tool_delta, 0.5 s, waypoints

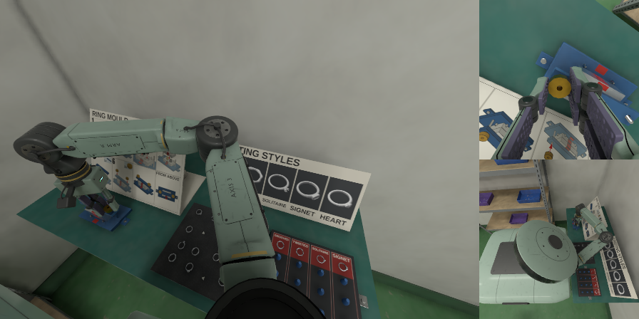R -412 457 289, 0 100 0, -99 0 -17, 25. Base. Head 20 42. Camera 1335, 0 67 74, 100 0 0

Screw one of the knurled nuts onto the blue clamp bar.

R499501501500500617475 B500500500 E499500
